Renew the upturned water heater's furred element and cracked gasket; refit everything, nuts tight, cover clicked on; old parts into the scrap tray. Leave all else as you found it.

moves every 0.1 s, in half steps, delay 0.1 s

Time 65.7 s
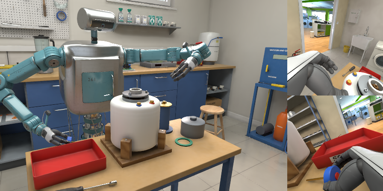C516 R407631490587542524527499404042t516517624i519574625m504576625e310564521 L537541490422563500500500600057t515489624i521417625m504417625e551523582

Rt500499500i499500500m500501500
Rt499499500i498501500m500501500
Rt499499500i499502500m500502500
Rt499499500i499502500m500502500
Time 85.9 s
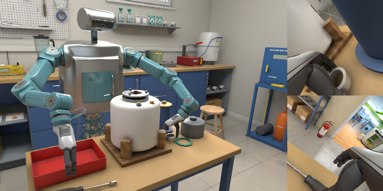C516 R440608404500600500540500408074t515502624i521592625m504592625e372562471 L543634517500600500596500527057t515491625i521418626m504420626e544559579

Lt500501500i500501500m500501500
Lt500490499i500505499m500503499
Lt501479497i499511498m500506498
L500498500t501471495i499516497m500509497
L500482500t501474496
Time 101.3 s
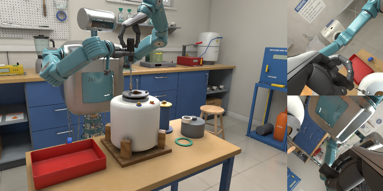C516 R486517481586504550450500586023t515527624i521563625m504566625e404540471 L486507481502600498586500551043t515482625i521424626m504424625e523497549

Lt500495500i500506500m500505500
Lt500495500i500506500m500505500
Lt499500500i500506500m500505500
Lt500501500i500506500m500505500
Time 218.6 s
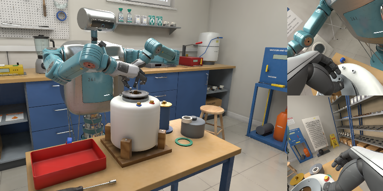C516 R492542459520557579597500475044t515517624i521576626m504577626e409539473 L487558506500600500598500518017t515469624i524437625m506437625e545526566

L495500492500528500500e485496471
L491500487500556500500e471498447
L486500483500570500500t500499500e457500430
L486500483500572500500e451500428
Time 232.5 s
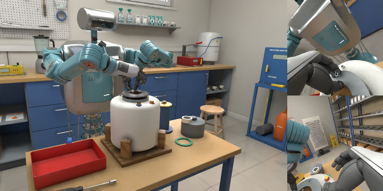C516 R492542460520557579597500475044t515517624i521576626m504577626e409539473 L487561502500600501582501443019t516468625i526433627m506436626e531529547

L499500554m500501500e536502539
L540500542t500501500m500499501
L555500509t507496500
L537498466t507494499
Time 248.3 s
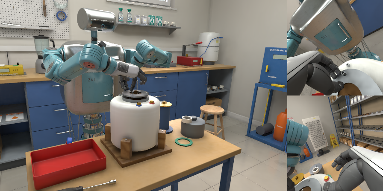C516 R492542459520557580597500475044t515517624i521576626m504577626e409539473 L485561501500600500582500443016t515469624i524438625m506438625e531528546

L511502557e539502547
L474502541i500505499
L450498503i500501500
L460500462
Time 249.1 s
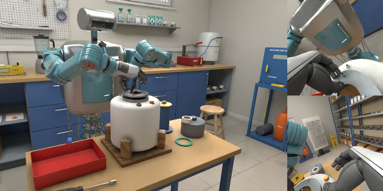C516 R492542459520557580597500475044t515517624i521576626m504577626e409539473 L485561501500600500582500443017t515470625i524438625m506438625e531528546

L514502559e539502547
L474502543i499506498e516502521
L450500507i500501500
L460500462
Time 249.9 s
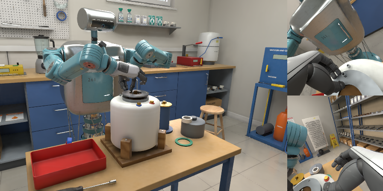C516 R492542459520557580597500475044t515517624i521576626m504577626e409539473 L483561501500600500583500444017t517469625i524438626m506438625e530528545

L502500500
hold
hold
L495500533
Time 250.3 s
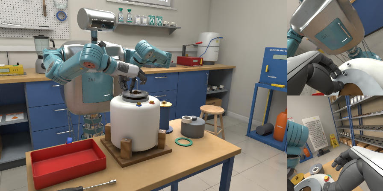C516 R492542459520557579597500475044t515517624i521576626m504577626e409539473 L483561500500600500583500443016t515469625i524438626m506438625e529528545

L496500559
L523500554e541502546
L551500527t503498500e530496537
L549500489t509494499
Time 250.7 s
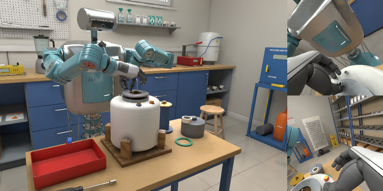C516 R492542459520557580597500475044t515517624i521576626m504577626e409539473 L484561508500600499582499443021t506474625i524438626m506438625e535529551

L522500452t504497499
L477500448
L448500465t500501500
L453500509m499506498
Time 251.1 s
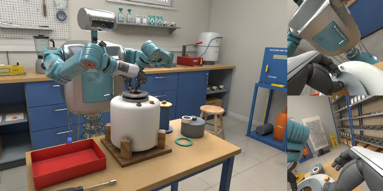C516 R492542460520557579597500475044t515517624i521576626m504577626e409538473 L488561503500600501582501443018t516468624i525436626m507433627e532528548

L478500546i499503499m500501499e527502530
L523500552
L553500529t502498500
L547500489t508493500
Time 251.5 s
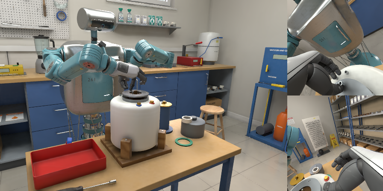C516 R492542459520557580597500475044t515517624i521576626m504577626e409539473 L484561508500600499582499443021t508475625i524438625m506438625e535529551

L520498452t503497500m500500501
L477500448t501499500
L448502465m499508498
L453500509m499507498e498496496
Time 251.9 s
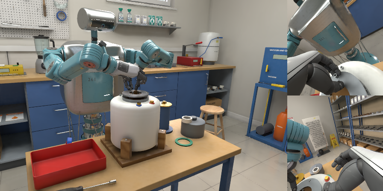C516 R492542460520557579597500475044t515517624i521576626m504577626e409539473 L488561503500600501582500443019t516468625i525436626m507433627e532529548

L478500548m500501499
L523498552
L553500529m500499500
L545502488t506493499
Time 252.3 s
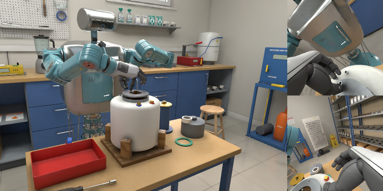C516 R492542459520557580597500475044t515517624i521576626m504577626e409539473 L484561508500600499582499443021t510474625i524438625m506438625e535529551

L519500450t501498499
L477500448
L450500461m499509498e464490463
L456500478m500508497e478490478
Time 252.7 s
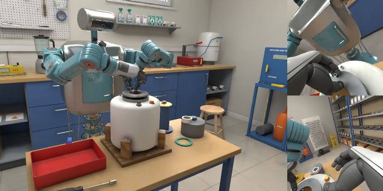C516 R492542460520557579597500475044t515517624i521576626m504577626e409539473 L489561503500600501582500443018t515468624i525438625m507432627e532529548

L462498480m500503499
Lm499500500
Lm500499501
hold
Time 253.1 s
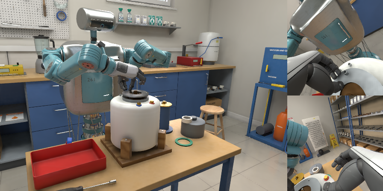C516 R491542459521557580597500475044t515517624i521576626m504577626e409539473 L482561500500600500582500443015t515468624i524438625m506439625e529528545

hold
hold
L498500500
hold
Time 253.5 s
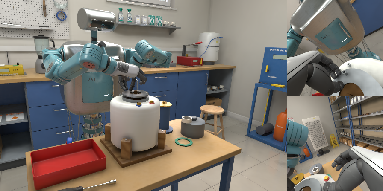C516 R492542459520557580597500475044t515517624i521576626m504577626e409539473 L483561500500600500582500443015t515468624i524438625m506438625e529528545

hold
hold
hold
L512500521
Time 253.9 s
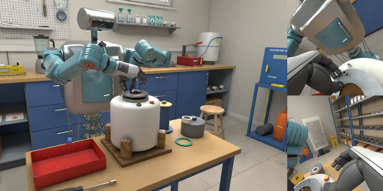C516 R492542459520557579597500475044t515517624i521576626m504577626e409539473 L483561500500600500582500443015t515468624i524438625m507438625e529528545

L522500538500496500500
L521500528500472500500
L513500507500450500500t500499501i500503500m500503500
L506500497500460500500t500497501i500505500m500505500
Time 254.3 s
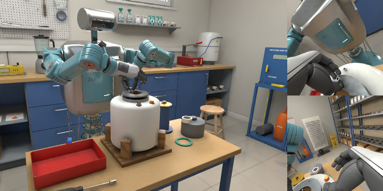C516 R492542460520557579597500475044t515517624i521576626m504577626e409539473 L486561505500600500589500455015t515468624i524438625m507438625e535529551

Lt500496500i500505500m500505500
Lt500495500i500505500m500506500
Lt500494500i500506500m500506500
Li499500500m500506500
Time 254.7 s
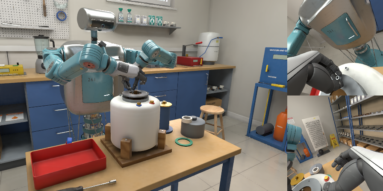C516 R492542459520557580597500475044t515517624i521576626m504577626e409539473 L486561505500600500594500466006t515464624i524443626m507444626e538529554

Lt500495500i499499499m500505499
Lt500498499i499504499m500503498
Lt500495498i499507499m499504498
Lt500491497i499510498m499506497
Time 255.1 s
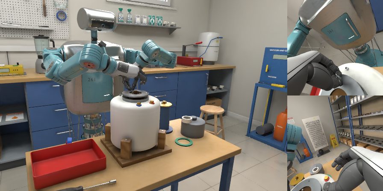C516 R492542459520557579597500475044t515517624i521576626m504577626e409539473 L486561505500600500594500466002t515462625i524443626m507446626e538529554

L502502500500494500500i499508498m499506497
L502502500500466500500t501491497m500506497e519496526
L502500502500436500500t501491497
L502498502500428500500
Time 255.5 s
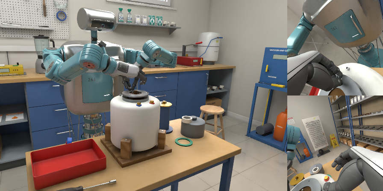C516 R492542459520557580597500475044t515517624i521576626m504577626e409539473 L486561505500600500598500482000t515461624i525446626m506447626e539529557

L500494502500438502500
L500486502500462502500e515486529
L500480502e507482515
L498482500e500488502
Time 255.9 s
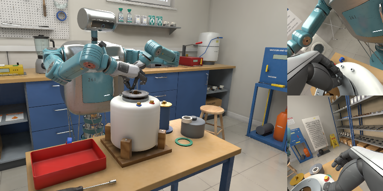C516 R492542459520557580597500475044t515517624i521576626m504577626e409539473 L487560505500600500598500518000t514459624i525446626m506450624e545528566

L498492500500500500500t502496499m500502500
Lt501496499m500502499
Lt501495499i499503499
Lt501494498i499504499m499504498
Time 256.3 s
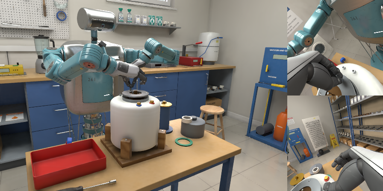C516 R492542459520557580597500475044t515517624i521576626m504577626e409539473 L487558505500600500598500518000t515457624i524449625m507450625e545526566

hold
Lt501494498
hold
Lt500499500i499501499m500501500
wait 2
L502500500t500499500i500501500m500500499
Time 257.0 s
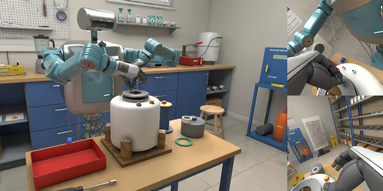C516 R492542460520557579597500475044t515517624i521576626m504577626e409539473 L487558505500600500598500518000t515458624i524449625m506450625e545527566

Lt500504500i500496500m501495500
Lt500510500i500490500m501489500
Lt500512500i501488500m500488500
Li500490500
Li500496500
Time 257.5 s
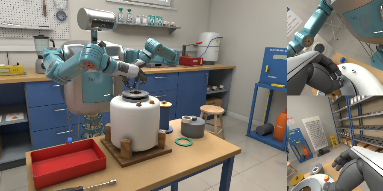C516 R492542459520557579597500475044t515517624i521576626m504577626e409539473 L487558505500600500598500518013t515467624i524439625m506439625e545527566

hold
hold
L496500496500516500500t500497500
L491500491500544500500t500493499i500502500m500502500
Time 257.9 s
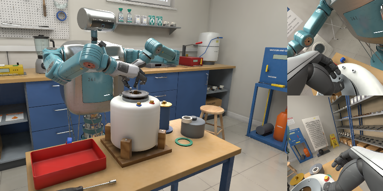C516 R492542460520557579597500475044t515517624i521576626m504577626e409539473 L487558505500600500599500517018t515470624i524437625m506437625e545527566

L489500485500564500500t500499500i500501500m501500500
L486500481500572500500t500496499i500503499m500502499
L488500483500570500500t500503500i500499500m500500501
L489502485500566498500t500502501m500500501e450490440
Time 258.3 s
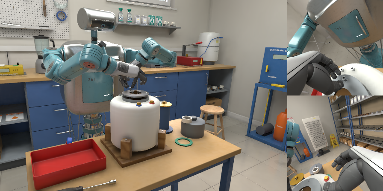C516 R492542459520557579597500475044t515517624i521576626m504577626e409539473 L484558502499600500596501472012t515466624i524439625m506438624e538528555

L491508489500552498500i500499501
L495516494500530500500
L498518498
L500510500
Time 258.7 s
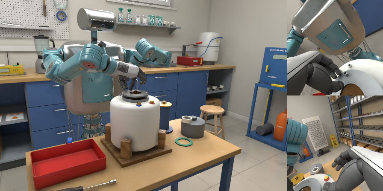C516 R492542459520557580597500475044t515517624i521576626m504577626e409539473 L483560500499600500583501444016t515468625i524438626m506438626e530527545

hold
hold
L531500509
L554502521
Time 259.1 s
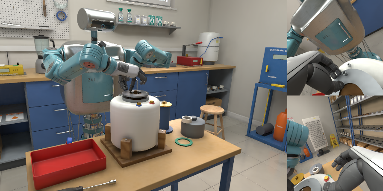C516 R492542459520557579597500475044t515517624i521576626m504577626e409539473 L483561500500600500583500444016t515468625i524438626m506438626e529528545

L540502542
L511502557500500498500e536502543
L474500541i499504499e514498517
L450498503m500503499e486496483
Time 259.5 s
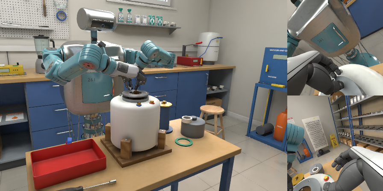C516 R492542459520557580597500475044t515517624i521576626m504577626e409539473 L489561509500600500583500444016t515468625i524438626m506436626e536529552

L460500460
L494500440i500499500
L528500461t494496499
L550500501t497498499
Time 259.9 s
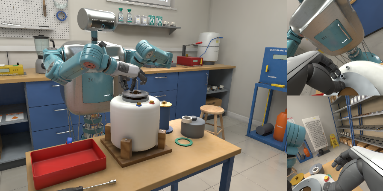C516 R492542459520557580597500475044t515517624i521576626m504577626e409539473 L484561502500600500583500444017t516470625i523438625m506438626e531528547

L538502541
L514502559t499500500i500508499e539504547
L476502542i500506499e516498521
L450498505i500502500
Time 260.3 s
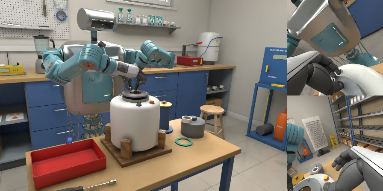C516 R492542459520557580597500475044t515517624i521576626m504577626e409539473 L489561509500600500583500444016t515469624i524437626m506437626e536529552

L460500462
L488502439i500499500
L499500452t494496499
L500500482t497498499
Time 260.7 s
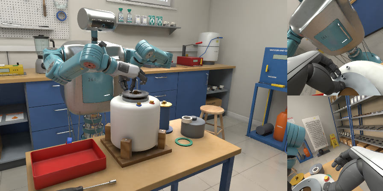C516 R492542459520557580597500475044t515517624i521576626m504577626e409539473 L483561501500600500583500444017t516470625i524438626m506438626e531529547

hold
Lt499500500
hold
L498500516
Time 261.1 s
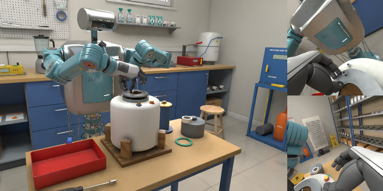C516 R492542459520557579597500475044t515517624i521576626m504577626e409539473 L483561501500600500583500444016t515469624i524438626m506438626e529528545

L492500545
L507500556
L542500542e536500543
L555500509t507496500e518494522
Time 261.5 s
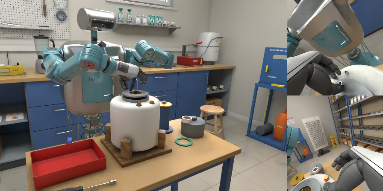C516 R492542459520557580597500475044t515517624i521576626m504577626e409539473 L484561508500600499583499444021t507474625i524438626m506438626e534530550

L537498466t506494499
L497500446t502498500
L457500452
L451502487t500501500m499509497
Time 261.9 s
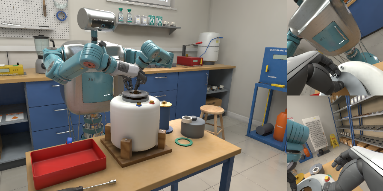C516 R492542460520557579597500475044t515517624i521576626m504577626e409539473 L488561503500600501582500443019t516468624i525436626m507433627e533529549

L463500532m500502499
L499500554e536502539
L542498542
L555500509t507495500
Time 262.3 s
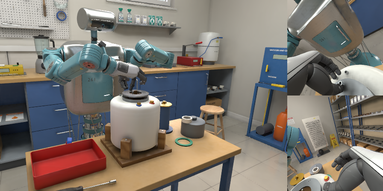C516 R492542459520557580597500475044t515517624i521576626m504577626e409539473 L484561508500600499583499444022t508475625i524437626m506438625e534529550

L537500466t505494499
L497500446t501498500
L457500452
L451502487m499510497
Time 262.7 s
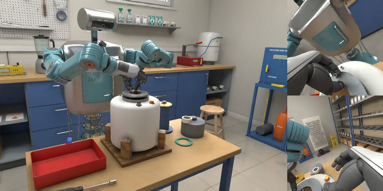C516 R492542460520557579597500475044t515517624i521576626m504577626e409539473 L488561503500600501582500443019t516468624i525435626m507433627e533529549

L463500532m500503499e513500515
L499498554e534500539
L540498544m500499501e536500545
L553500511
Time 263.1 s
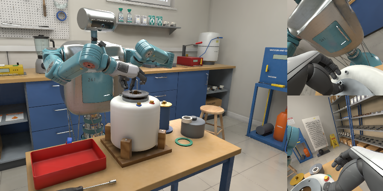C516 R492542459520557580597500475044t515517624i521576626m504577626e409539473 L484561508500600499583499444021t509474625i524437626m506439625e534529550

L537500466m500499500
L499500444
L459502454
L453502472m499510497
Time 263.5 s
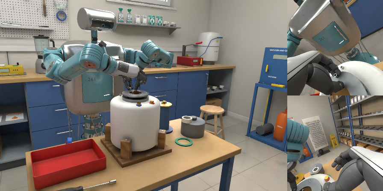C516 R492542460520557579597500475044t515517624i521576626m504577626e409539473 L489561503500600501582500443019t515469625i525438626m507431627e533529549

L458498480m499506498
Lm500502500
L498500498m500499501
hold
